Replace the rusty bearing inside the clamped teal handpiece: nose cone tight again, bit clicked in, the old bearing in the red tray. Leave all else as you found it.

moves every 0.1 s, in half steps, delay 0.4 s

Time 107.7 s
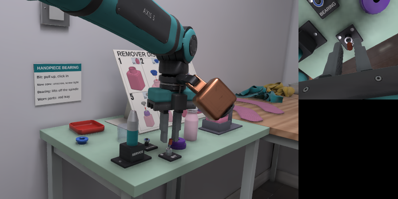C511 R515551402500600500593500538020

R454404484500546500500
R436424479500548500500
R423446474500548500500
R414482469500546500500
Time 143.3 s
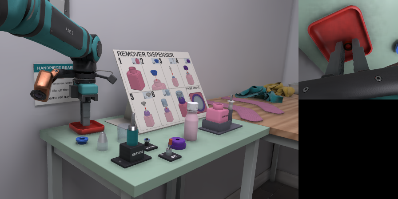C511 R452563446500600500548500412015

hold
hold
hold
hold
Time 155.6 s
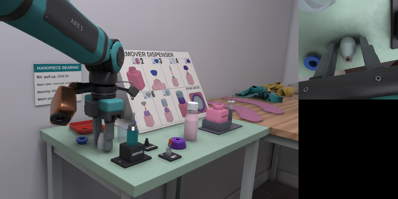C511 R472565410500600500569500428040

hold
hold
hold
hold
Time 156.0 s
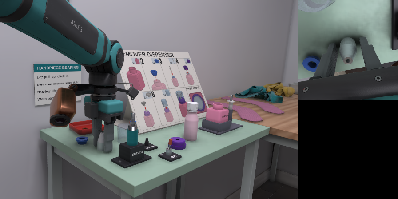C511 R472565410500600500569500428026

R499488497
R501474498
R505440496502494501500
R512408491502488501500
R526382478500480500500
R541372466500474500500
R560378453500472500500
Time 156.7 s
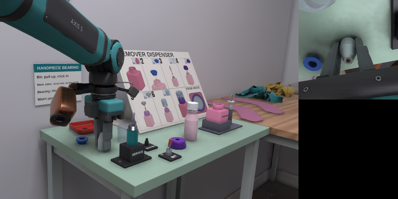C511 R473562410500600500569500428026

R573392442500472500500
R579420438500476500500
R575446441498480499500
R557476454499486497500
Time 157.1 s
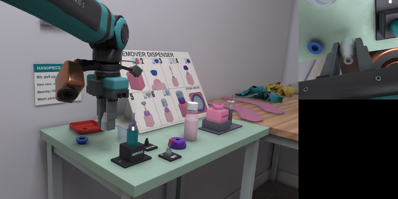C511 R477546407500600500577500436026

R537498470
R518508484
hold
hold
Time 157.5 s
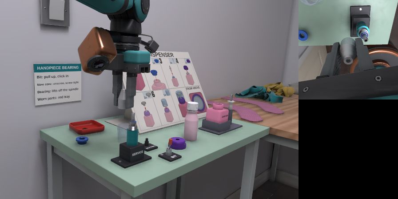C511 R489533397499600500585501447026

hold
hold
R499510497
R499524497
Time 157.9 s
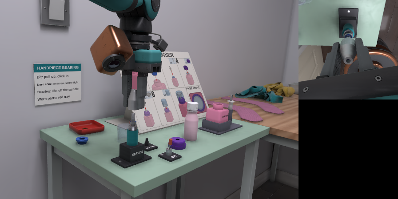C511 R492534395501600500586499449026

R499538497
R499544497
R499542497
R499536497
R499528497
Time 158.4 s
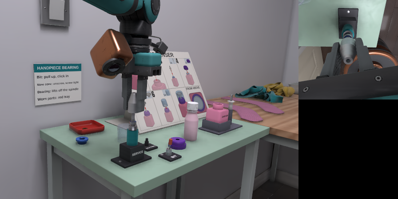C511 R492537395501600500586499449026

R499522497500502500500
R501512498500522500500
R501506498500548500500
R501500498500586500500
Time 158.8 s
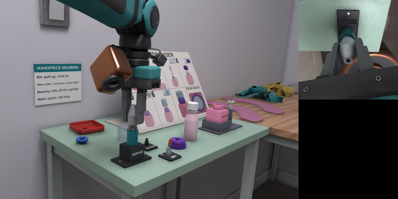C511 R492544395501600500586500449026

R501500498500618500500
R501500498500638500500
R501500498500646500500
R501500498500648500500
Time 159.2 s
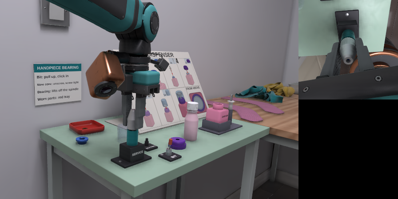C511 R492545395500600500567500426026

R501500498500650500500
R501500498500650500500
R501500498500650500500
R501500498500650500500
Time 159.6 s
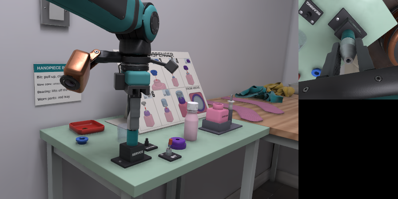C511 R492545395500600500494500400026

R501500498501650498500
R501500498501650498500
R501500498501650498500
R501500498500650500500
